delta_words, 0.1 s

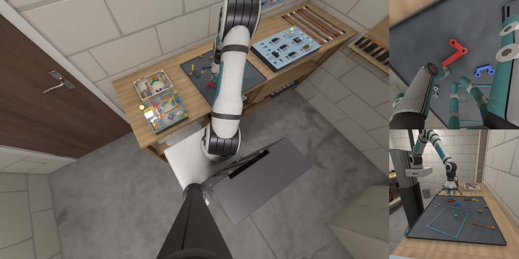R 160 763 697, 5 100 -5, 68 0 74, 25, tips 0 -20 146, 113 -36 129, 12 16 147, -12 16 147, -113 -37 129. Base. Camera 825, 0 93 36, 100 0 0

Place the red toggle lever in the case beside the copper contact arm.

R left 6 down 3 near 1 open 1t500500500i500500500m500500500r500500500l501500500 B500500500
